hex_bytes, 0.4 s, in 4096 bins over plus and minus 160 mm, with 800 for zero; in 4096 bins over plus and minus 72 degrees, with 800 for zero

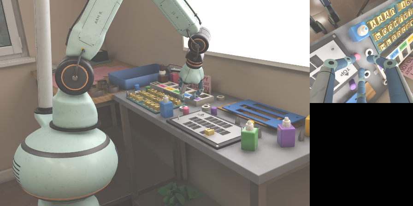R 87 388 1231, -21 90 38, 54 -21 81, 32, tips 0 -24 147, 21 12 147, -21 12 147. Base. Camera 471, -3 31 95, 100 9 0

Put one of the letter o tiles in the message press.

B49A06A368167EE7F3C49800800800800800800800800800800800800
